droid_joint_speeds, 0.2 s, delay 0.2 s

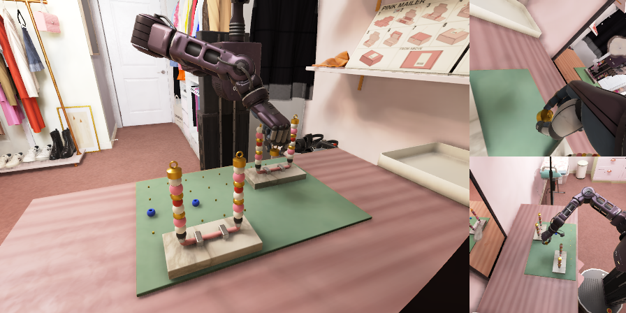R joints 109 44 -121 101 78 -39 37, 561 -129 159, 1 -1 -100, 89 46 0, 9, tips 12 26 104, 13 58 105, 6 37 54, -8 36 48, -18 35 44. Torso joints 660. Base. Camera 992 -434 370, -83 38 -41, 41 91 1

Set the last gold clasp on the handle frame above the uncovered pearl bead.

[0.27, 0.29, 0.10, 0.57, 0.36, -0.14, -0.50, 1.00, 0.000, 0.000, 0.000, 0.000, 0.000, 0.000, 0.000, 0.000, 0.000, 0.000, 0.000, 0.000, 0.000, 0.000, 0.000, 0.003, 0.000, 0.000, 0.00]
